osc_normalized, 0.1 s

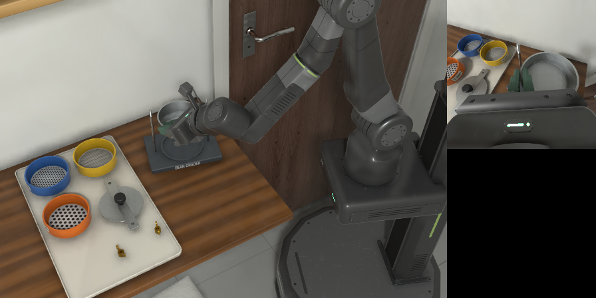R 613 -24 123, 62 -53 -58, -65 -76 0, 6. Base. Camera 596 1022 1140, -8 -68 -73, -99 13 -1

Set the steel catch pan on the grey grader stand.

[0.001, 0.001, -0.096, 0.000, 0.000, 0.000, 0.99, 0.000, 0.000, 0.000]
